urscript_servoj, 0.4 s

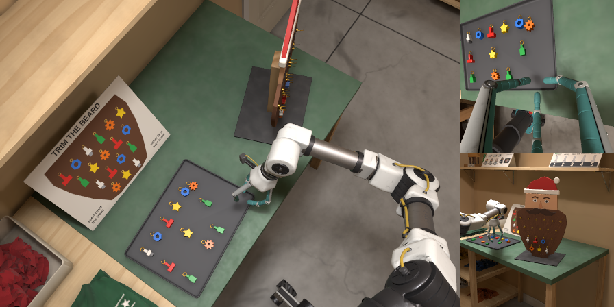R joints 26 48 -31 103 -115 80 -43, 497 -173 75, 18 33 -93, -25 -89 -37, 33, tips 0 -23 199, 20 11 199, -20 11 200. Torso joints 500. Base. Camera 195 87 1415, 31 -23 -93, -66 -75 -3
servoj([0.4462, 0.8377, -0.5459, 1.7960, -2.0084, 1.3971, -0.7483])
rq_move(206)
set_thumb([0.000, -0.023, 0.199])
set_index([0.020, 0.011, 0.199])
set_middle([-0.020, 0.011, 0.200])
set_torso([0.500])
set_base([0.000, 0.000, 0.0000])

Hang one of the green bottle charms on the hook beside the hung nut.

servoj([0.7476, 0.4628, -0.7277, 1.4747, -2.2871, 1.7093, -0.3398])
set_index([0.020, 0.012, 0.199])
set_middle([-0.020, 0.012, 0.199])
